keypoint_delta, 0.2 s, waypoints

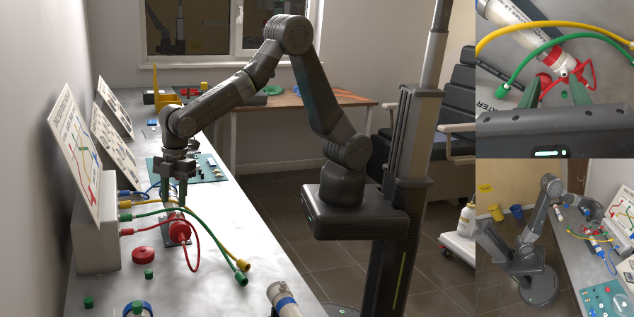R -163 515 1018, -4 99 -11, 89 -2 -45, 44. Base. Camera 663, 1 36 93, 100 -3 0

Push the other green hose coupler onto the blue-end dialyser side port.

R524505488517502465527491493 B500500500
